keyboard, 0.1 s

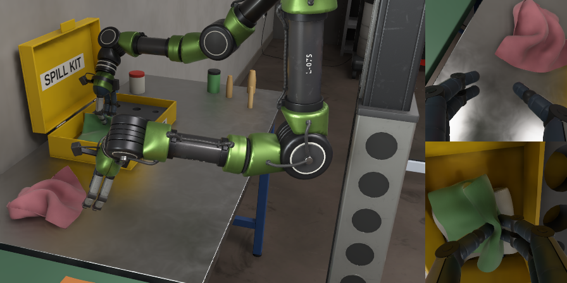R -305 627 1457, -1 100 0, 27 0 96, 2, tips 0 -10 145, 12 9 146, -12 8 146. L -246 611 989, -41 91 12, -12 -18 98, 46, tips 0 32 145, 12 -31 147, -12 -31 147. Base. Camera 713, 2 43 90, 100 -4 0

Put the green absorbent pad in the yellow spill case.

R> f3 x2 L> x1
